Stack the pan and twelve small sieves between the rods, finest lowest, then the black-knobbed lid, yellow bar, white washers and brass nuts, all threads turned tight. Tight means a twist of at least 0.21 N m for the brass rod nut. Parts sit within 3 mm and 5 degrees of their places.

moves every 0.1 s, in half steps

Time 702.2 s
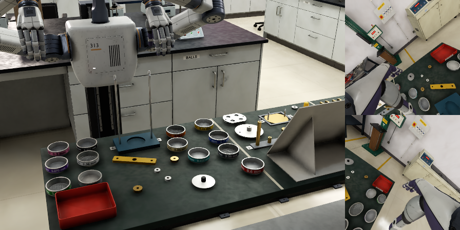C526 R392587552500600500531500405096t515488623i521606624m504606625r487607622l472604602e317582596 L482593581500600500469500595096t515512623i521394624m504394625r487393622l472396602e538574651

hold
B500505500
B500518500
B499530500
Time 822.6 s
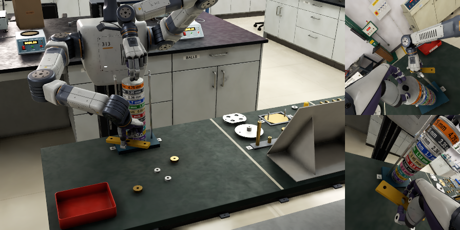C526 R454676561501600502535498594016t517525607i517568608m506544563r490541557l478541551e382625576 L459623596500600500467500595034t515478625i523429626m506429626r490460566l478461560e529559646

R444402464503560499500 L527468467498504499500e521504517
R442408463501564498500r500501499 L550476442498508499500e535518515
R442414463500564500500 L570494416498512499500e547536505
R442416463502564501500 L581512402498514499500e548548497
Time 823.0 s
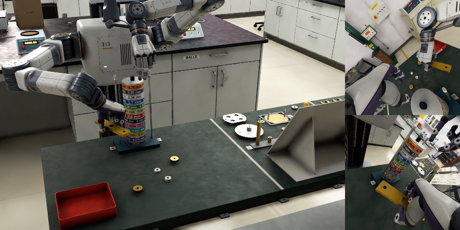C526 R442656553502600501573498568016t517525607i517568608m506545563r490542556l478541551e361616577 L470619582501600499474501597034t515478625i523429626m506429626r490460566l478461560e535562648

R445418466502566501500 L586536397497512501500e543556490
R450418475500568500500 L582554400497510501500e535558484
R461420490500570500500 L572572408496508498500
R470420501501572498500 L568584411496508498500
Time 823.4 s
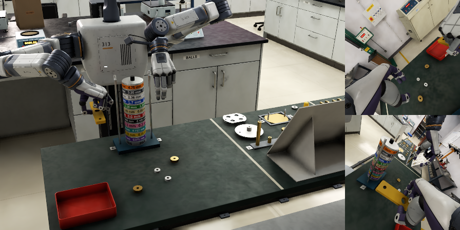C526 R433640549502600501597498525016t517525607i517568608m506545563r490542556l478541551e344608583 L487632562501600498481502598034t515478625i523429626m506429626r490460566l478461560e543574645

R486422515501572498500 L563594417
R498424528500572500500 L559602420497504501500e506562470
R514428545500570500500 L553608428497504501500e500560469
R526432560500568500500 L547610436498504499500e496564467
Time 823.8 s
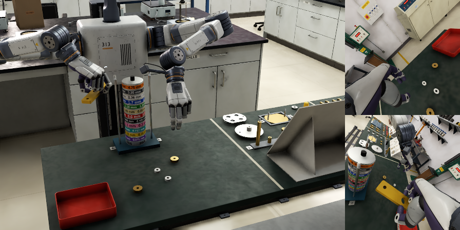C526 R433624556503600499596497474016t517525607i517568608m506545563r490542556l478541551e335599589 L499653546501600498484502599034t515478625i523429626m506429626r490460566l478461560e544588638

R540434573500568500500 L537616447e493568468
R551442583502564501500 L526614460497502501500e493562474
R559448589503562499500 L515594478
R563450593501560498500e573404505 L504566491
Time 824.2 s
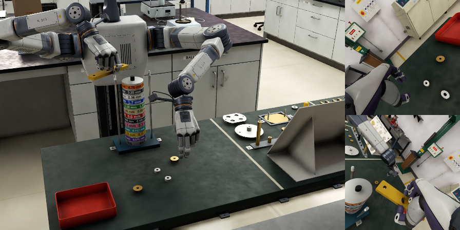C526 R444612573502600498575497433016t517525607i517568608m506545563r490542556l478541551e340583591 L504674538500600497486503599034t515478625i523429626m506429626r490460566l478461560e543600632

R563454598500560500500e592396512 L499534497
R562460597500560500500e606396521 L500512500498500499500
R556474585500554500500e605412527
R548488570501544498500e593432528
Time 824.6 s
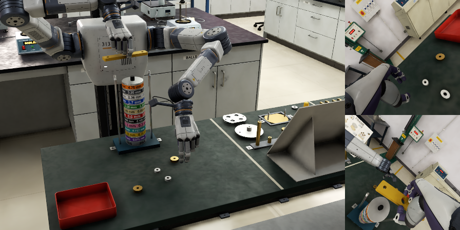C526 R456606592501600497542497409016t517525607i517568608m506545563r490542556l478541551e361563595 L504677538501600497486503599034t515478625i523429626m506429626r490460566l478461560e542603632

R532508544503528499500e565462518
R514520520503514499500
R504518506502506501500
R499508502
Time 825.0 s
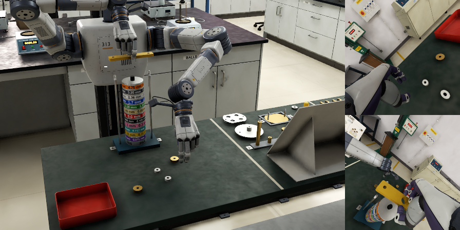C526 R459609596501600497533497406016t517525607i517568608m506545563r490542556l478541551e370558597 L504677538501600497486503599034t515478625i523429626m506429626r490460566l478461560e542603632

hold
hold
hold
Lt500503501i500495501m500504498
Lt500514502i498484502m499517486
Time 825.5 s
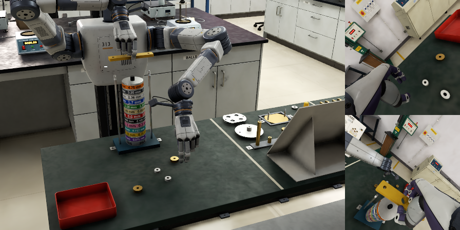C526 R459609596501600497533497406016t517525607i517568608m506545563r490542556l478541551e370558597 L504677538501600497486504599035t515478625i523428626m506429625r490460566l478461560e542603632

Lt500526500i496473500m499526469
Lt500529498i493473497m500522460
Lt500521497i494482496m501510469
Lm501502481
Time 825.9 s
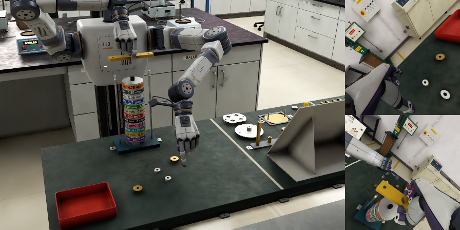C526 R459609596501600497533497406016t517525607i517568608m506545563r490542556l478541551e370558597 L504677538501600497486504599067t515509624i517396625m505457584r490460566l478461560e542603632

hold
Lm500500495
R500502500 L497500501t500495501i499505501m500500498
R500514500 L490496497t500485501i499511502
